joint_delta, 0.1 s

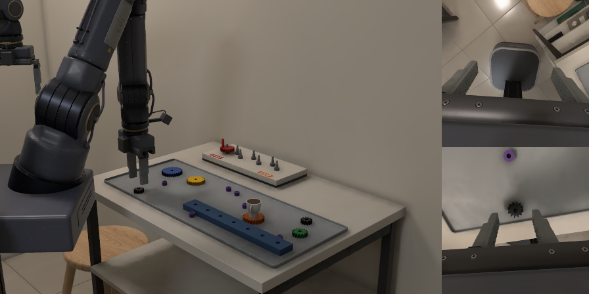R joints 11 22 -22 138 -41 14 64, 263 -320 49, 0 0 -100, -82 -57 0, 49. L joints -34 33 -6 91 -16 67 37, 445 27 242, 0 0 -100, 0 -100 0, 110. Torso joints 538. Base. Camera -1173 -498 615, 95 -2 -32, -3 -100 -1

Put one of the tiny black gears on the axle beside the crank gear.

R492549474498474451503491 B500500500
